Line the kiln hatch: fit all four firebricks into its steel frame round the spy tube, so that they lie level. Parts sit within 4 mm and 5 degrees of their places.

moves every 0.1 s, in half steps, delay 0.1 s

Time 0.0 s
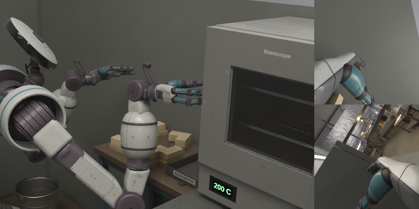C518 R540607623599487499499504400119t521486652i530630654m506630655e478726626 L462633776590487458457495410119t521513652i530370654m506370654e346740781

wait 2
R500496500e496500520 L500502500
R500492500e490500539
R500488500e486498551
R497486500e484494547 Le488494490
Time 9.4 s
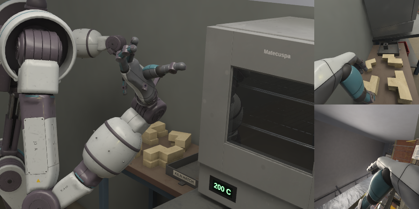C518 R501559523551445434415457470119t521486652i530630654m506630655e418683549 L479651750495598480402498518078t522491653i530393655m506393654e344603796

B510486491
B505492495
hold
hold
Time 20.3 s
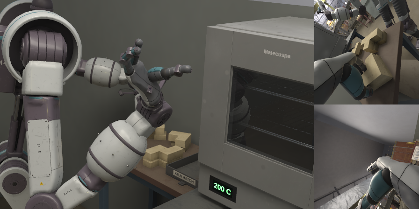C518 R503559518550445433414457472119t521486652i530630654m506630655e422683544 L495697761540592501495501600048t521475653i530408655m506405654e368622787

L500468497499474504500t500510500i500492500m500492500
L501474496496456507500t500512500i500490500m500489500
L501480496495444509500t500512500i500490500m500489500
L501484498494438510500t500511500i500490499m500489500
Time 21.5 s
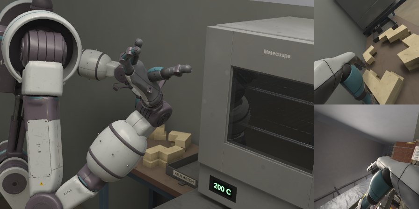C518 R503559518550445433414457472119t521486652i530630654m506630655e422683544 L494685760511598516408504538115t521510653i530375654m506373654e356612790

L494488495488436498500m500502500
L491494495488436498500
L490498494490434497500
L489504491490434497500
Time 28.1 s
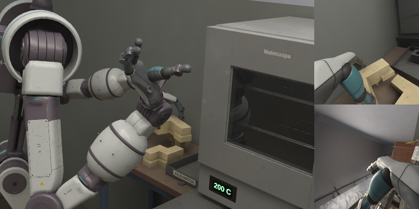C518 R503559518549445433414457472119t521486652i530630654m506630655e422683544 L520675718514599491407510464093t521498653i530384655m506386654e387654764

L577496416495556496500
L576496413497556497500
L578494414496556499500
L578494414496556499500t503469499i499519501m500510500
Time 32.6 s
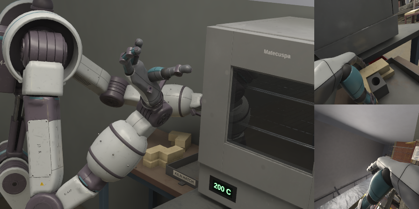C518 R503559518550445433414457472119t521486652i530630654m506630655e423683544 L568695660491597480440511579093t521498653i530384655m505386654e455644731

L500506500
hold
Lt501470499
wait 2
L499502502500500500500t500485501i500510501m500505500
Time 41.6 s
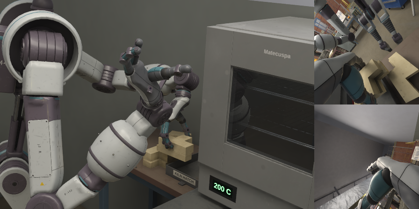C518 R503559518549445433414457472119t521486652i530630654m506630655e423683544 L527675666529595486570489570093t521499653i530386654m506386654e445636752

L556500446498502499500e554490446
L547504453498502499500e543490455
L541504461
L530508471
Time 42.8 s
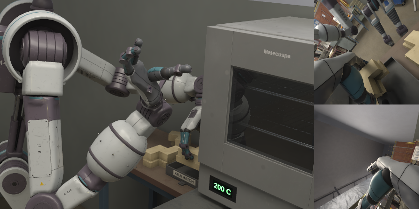C518 R503559518550445433414457472119t521486652i530630654m506630655e422683544 L544677649529594485572488569093t521499653i530386654m506386654e461634735

L496512499503502505500
L497516500
L498520499
L498522499
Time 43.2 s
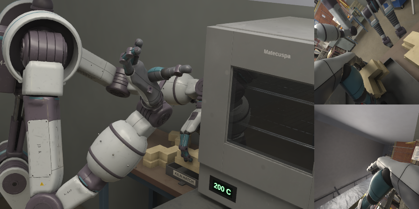C518 R503559518550445433414457472119t521486652i530630654m506630655e423683544 L543680649526596487573489567093t521499653i530386654m506386654e462634733

L500518500
L499512502
L499506502
hold
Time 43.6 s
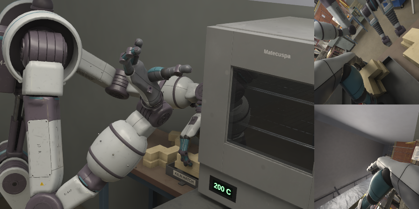C518 R503559518550445433414457472119t521486652i530630654m506630655e423683544 L543685648526596487573489567093t521499653i530386654m506386654e461636732

hold
hold
L502496501
L502498501500500497500
L502502501
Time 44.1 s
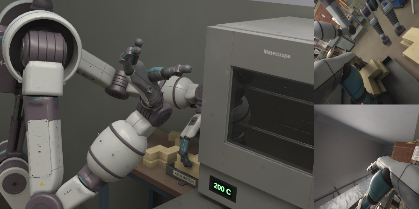C518 R503559518550445433414457472119t521486652i530630654m506630655e422683544 L543685649526596487573489567093t521499653i530386654m506386654e461636732

L499506502500500500500
L500512500
L500516500
L500518500
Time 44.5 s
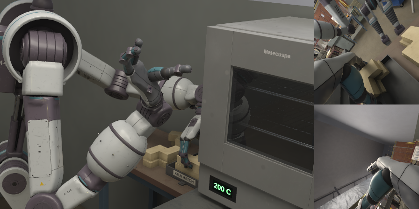C518 R503559518550445433414457472119t521486652i530630654m506630655e422683544 L543687649527595487573488567093t521499653i530386654m506386654e460636732

L500514500500498500500
L498510499
L497506500
hold
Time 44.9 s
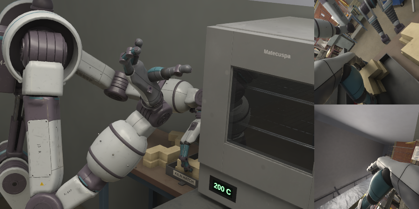C518 R503559518550445433414457472119t521486652i530630654m506630655e422683544 L544691649527595487572488568093t521499653i530386654m506386654e460638731

L500498500
hold
hold
hold
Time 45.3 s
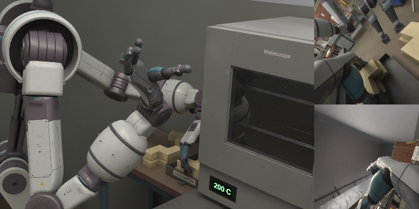C518 R503559518550445433414457472119t521486652i530630654m506630655e423683544 L544691649527595487572488568093t521499653i530386654m506386654e460638731

Lt501477500i500517500m499508500
Lt501483501i500513501m499506500
Lt501487501i500511501m500504500
Lt500490501i500509501m500504500
Lt500491501i500508500m500503500
Lt500493501i500507500
Lt500493501
Lt500494501i499506501m500502500
hold
Lt500495500i499505500
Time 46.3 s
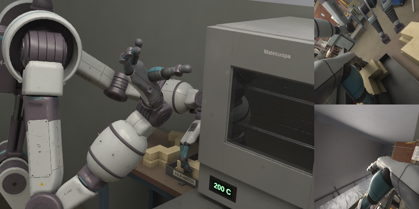C518 R503559518550445433414457472119t521486652i530630654m506630655e422683544 L544691649527595487572489568095t521501653i530386654m506385655e460638731

hold
L500498500t500497500i500503500m500501500
Lt500500501i500500501m500501500
Lt500501501i500500501m500499500
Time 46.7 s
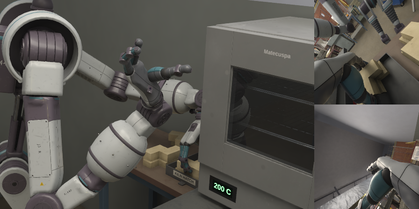C518 R503559518550445433414457472119t521486652i530630654m506630655e422683544 L544691649527595487572489568096t522501653i530385654m506385655e460638731

L499498502i500499500
L499494502t500502500i500499500m500498500
L499478502i500498500m500498500
L497466503500492500500t500505500i500494500m500494500
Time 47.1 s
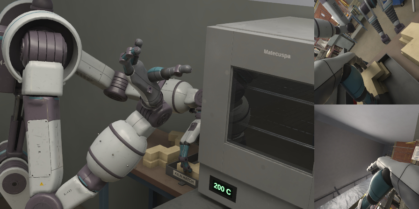C518 R503559518550445433414457472119t521486652i530630654m506630655e422683544 L543690649527595487572489568099t521503654i530384655m506384655e460638731

L495460506500478500500t500507500i500492500m500492500
L491466514500460503500t500504500e475502536
L487470518499446504500
L485478524499438504500
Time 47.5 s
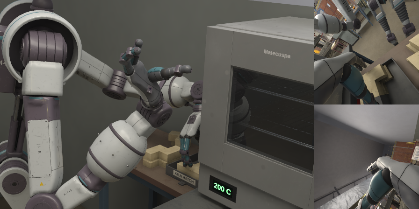C518 R503559518550445433414457472119t521486652i530630654m506630655e422683544 L542683651528596493558489581113t521509653i530375655m506376655e457637736

L482484527497436503500
L483488530497434503500
L483494530497434503500
L483496530497434503500
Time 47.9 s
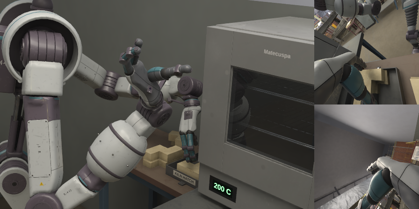C518 R503559518550444433414457472119t521486652i530630654m506630655e422683544 L539680657526597505516491598113t521508653i530375655m506376655e447641744

L481498531496434502500
L481498531496434502500
L481500531496434502500
L483500533497434500500
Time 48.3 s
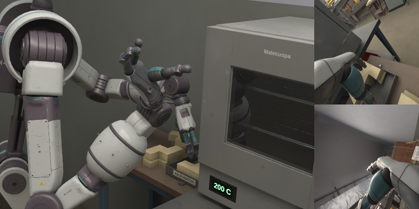C518 R503559518550444433414457472119t521486652i530630654m506630655e422683544 L535680663519597513471492595113t521508653i530375655m506376655e436646750

L481502531497434500500
L481500531497434500500
L483500533497434500500
L483500533497432500500
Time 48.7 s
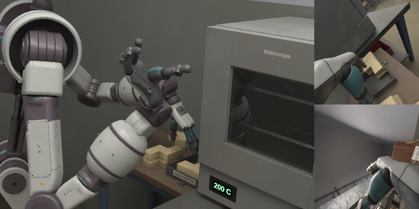C518 R503559518550445433414457472119t521486652i530630654m506630655e422683544 L531680670511598518431494572113t521508653i530375655m506376655e426652751

L483502533497432500500
L483504533498434499500
L483506533498434499500
L481508531498434499500
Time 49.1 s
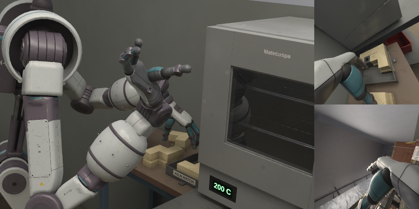C518 R503559518550445433414457472119t521486652i530630654m506630655e422683544 L527680677502598518406496533113t521508653i530375655m506376655e419659747

L481512531498434499500
L483514530500434497500
L484518528501436498500
L486520522501442498500
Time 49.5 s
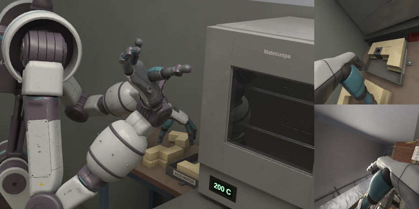C518 R503559518550445433414457472119t521486652i530630654m506630655e422683544 L523682683496599514401498487113t521508653i530375655m506376655e414667739

L490520521501448498500
L491520516501454498500
L492520512500460500500e502514467
L492518509502468501500
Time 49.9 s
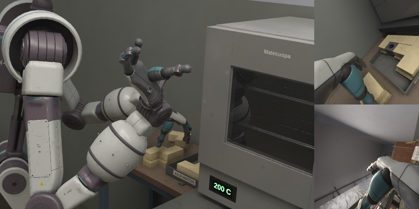C518 R503559518550445433414457472119t521486652i530630654m506630655e422683544 L521686687493599511411499453113t521508653i530375655m506376655e412672730

L495514509503474500500
L496512505502482501500
hold
hold
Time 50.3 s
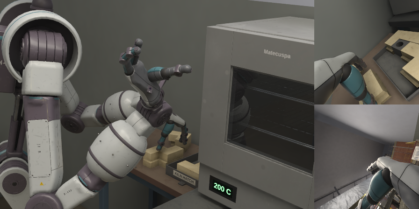C518 R503559518550445433414457472119t521486652i530630654m506630655e422683544 L520688689491599510420499439113t521508653i530375655m506376655e412674725

hold
L499514502503496500500
L499528502504492498500
L497538500
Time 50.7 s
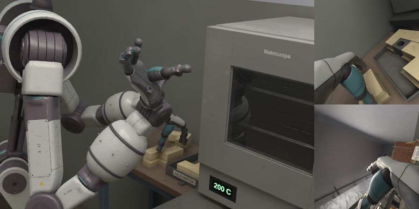C518 R503559518549445433414457472119t521486652i530630654m506630655e422683544 L520690689491599511422500438113t521508653i530375655m506376655e412674725

L498534499
L500528500
L500522500
L500512500
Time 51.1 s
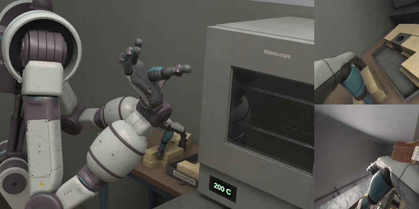C518 R503559518550445433414457472119t521486652i530630654m506630655e422683544 L520696689491599512423501437113t521508653i530375655m506376655e410676723

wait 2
Lt500499500i500501500m500501500
Lt500495500i500505500m500504500
hold
Lt500496500i500504500m500505500
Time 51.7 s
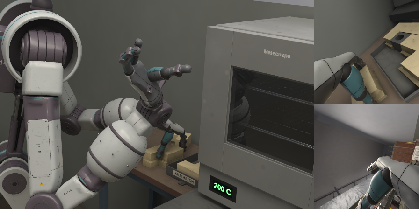C518 R503559518549445433414457472119t521486652i530630654m506630655e422683544 L520697689491599512423501437109t521506653i530378655m506377655e409676723

Lt500496500i500504500m500505500
Lt500496500i500504500m500505500
Lt500496500i500504500m500505500
Lt500501500i500499500m500505500
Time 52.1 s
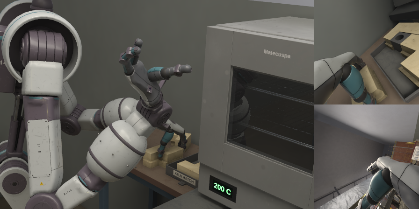C518 R503559518550445433414457472119t521486652i530630654m506630655e422683544 L520697689491599512423501437097t522500653i530383655m506384655e409676723

Lt500495501i500503501m500501500
Lt500484501i500510501m500504500
Lt501472500i499517501m500508500
Lt501470499i499519500m500510499
hold
hold
Li500519501
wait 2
L500490500
L500482500
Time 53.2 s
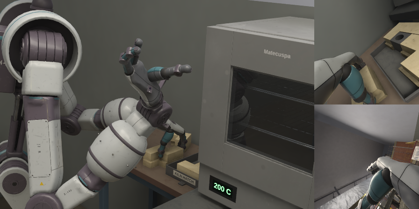C518 R503559518549445433414457472119t521486652i530630654m506630655e422683544 L520697689491599512423501437093t522498654i530384655m506385654e409676723

L500472500
L500468500
L501466498e519492506
L501470498
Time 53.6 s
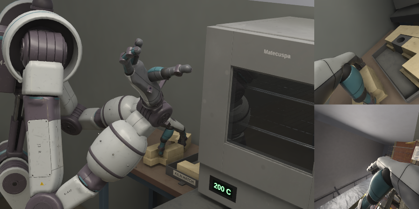C518 R503559518549445433414457472119t521486652i530630654m506630655e422683544 L520693689492599512423501437093t522498654i530384655m506385654e410676723

L500482500500500503500
hold
L498498499
hold
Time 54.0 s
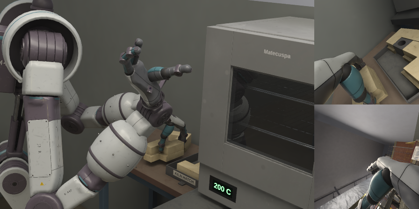C518 R503559518549445433414457472119t521486652i530630654m506630655e422683544 L520690689492599512423501437093t522498654i530384655m506385654e412675724

hold
L500494500499508502500
L500490500499516502500
L499484502500526503500
L497482500500534503500
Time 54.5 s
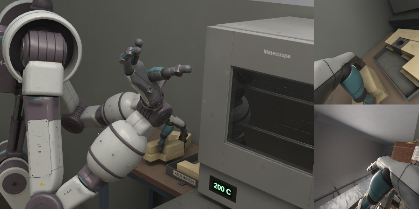C518 R503559518550445433414457472119t521486652i530630654m506630655e422683544 L520689689492599512419501441093t522498654i530384655m506385654e411674725

L498478499499544502500
L498476499499552502500e483472564
L498472499499556502500e483466572
L500472500499558502500e486462572
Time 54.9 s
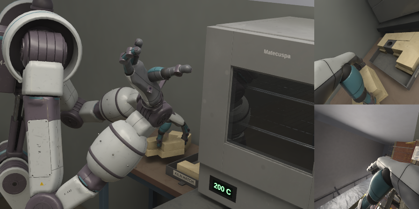C518 R503559518550445433414457472119t521486652i530630654m506630655e422683544 L520686688495599515406500466093t522498654i530384655m506385654e409671735

L500474497499558502500e487462568
L501472496499558502500e493460564
L501472493499558502500t499471499e498458561
L502474491499560502500e502456557
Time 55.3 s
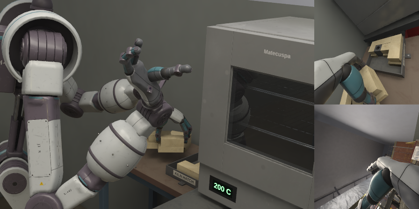C518 R503559518549445433414457472119t521486652i530630654m506630655e422683544 L520681688501599516400500506093t522498654i530384655m506385654e407663748

L503476490499560502500e507456553
L506476487499558502500e514456546
L506482484497558503500e519458540
L507482482499558502500e524458533
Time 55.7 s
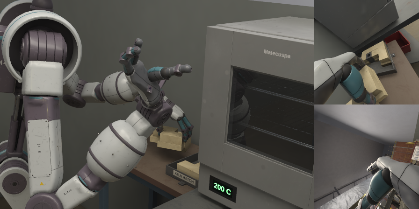C518 R503559518550445433414457472119t521486652i530630654m506630655e422683544 L520677686507599515411500546093t521498654i530384655m506385654e408654758

L508488481499558502500
L507490480499560502500
L508492481499560502500
L510494479500558500500
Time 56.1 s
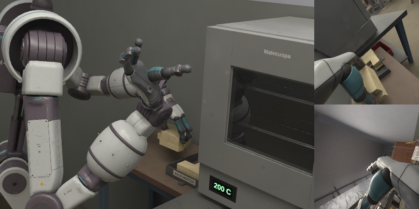C518 R503559518549445433414457472119t521486652i530630654m506630655e422683544 L522676681512599510437500578093t521498654i530384655m506385654e413647763

L510496479500558500500
L508496478500558500500
L510496479502558501500
L508498478502560501500
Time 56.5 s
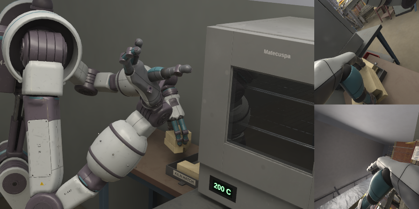C518 R503559518549445433414457472119t521486652i530630654m506630655e423683544 L524675677516599504473500596093t521498654i530384655m506385654e421642764

L510498479502560501500
L508498478502558501500
L510498479502558501500
L510500479502558501500
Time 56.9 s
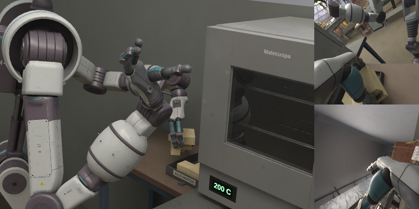C518 R503559518549445433414457472119t521486652i530630654m506630655e422683544 L525676673516599497514500599093t521498654i530384655m506385654e433639759

L510502479503556500500
L508500481501552498500
L507500482501548498500
L506502487503542500500
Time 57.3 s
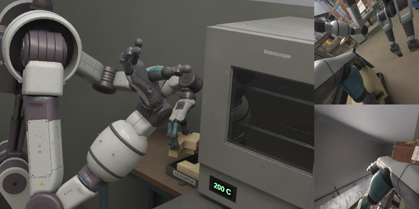C518 R503559518549445433414457472119t521486652i530630654m506630655e423683544 L527677669514599491551501586093t521498654i530384655m506385654e444636752

L505502488503536500500
L505502491503530500500t501472500m500510500
L502500491501524498500
L502500491501518498500
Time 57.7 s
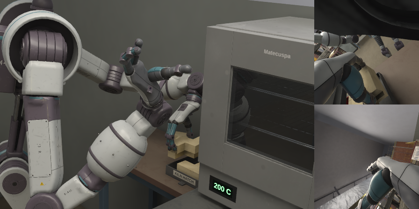C518 R503559518549445433414457472119t521486652i530630654m506630655e422683544 L528678666511599488572501569093t521498654i530384655m506385655e452634746

L501496496501510498500
hold
hold
hold
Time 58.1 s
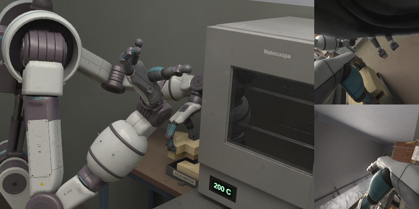C518 R503559518550445433414457472119t521486652i530630654m506630655e422683544 L529678665510599487578501563093t521498654i530384655m506385655e455633744

L500504503497498495500
L500510506495498493500
L500516506
L500516503498500496500
L500520500
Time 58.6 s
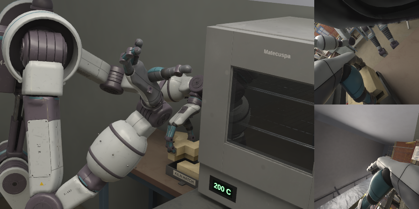C518 R503559518550445433414457472119t521486652i530630654m506630655e422683544 L529680666512598485577500564093t522498654i530384655m506385655e453634745

L498522499
L500518500
L500512500e499500502
L499506502e500498503
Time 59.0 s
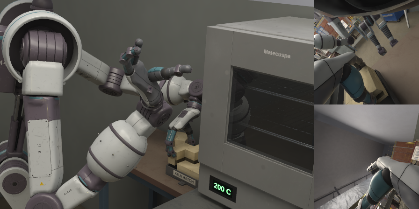C518 R503559518550445433414457472119t521486652i530630654m506630655e422683544 L529685665513598485577500564093t522498654i530384655m506385655e452636744

Le500496503
hold
hold
hold
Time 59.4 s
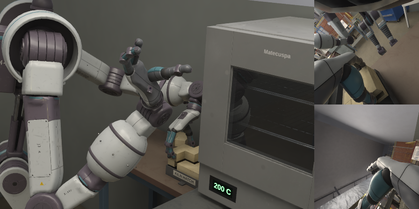C518 R503559518549445433414457472119t521486652i530630654m506630655e422683544 L529686666513598485577500564093t522498654i530384655m506385655e452636744

L501498498500500500500
L504498495
L504500495500500500500
L500504497
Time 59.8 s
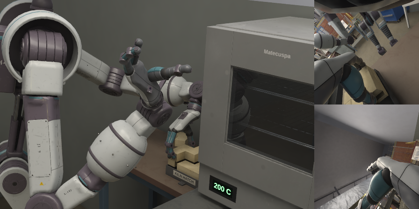C518 R503559518550445433414457472119t521486652i530630654m506630655e422683544 L529686665512598484577501564093t522498654i530384655m506385655e452636743

L498510499
L497516500
L500518500
L500518500
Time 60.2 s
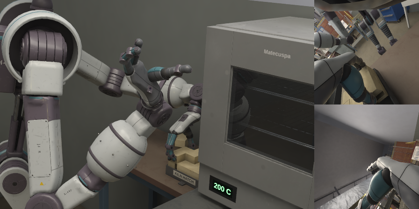C518 R503559518550445433414457472119t521486652i530630654m506630655e422683544 L529689665512598484577501564093t522498654i530384655m506385655e452637743

L498518499
L498518499
L498516499
L498512499
